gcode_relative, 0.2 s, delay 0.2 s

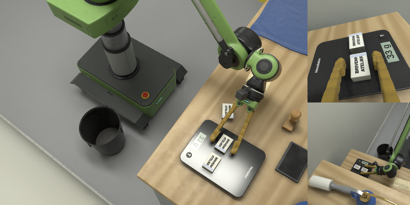R 846 -339 43, 0 -83 -55, -100 0 0, 56. Camera 946 -671 966, -35 31 -88, 80 59 -11

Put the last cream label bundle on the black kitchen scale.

G91 G1 X1.1 Y35.4 Z15.4
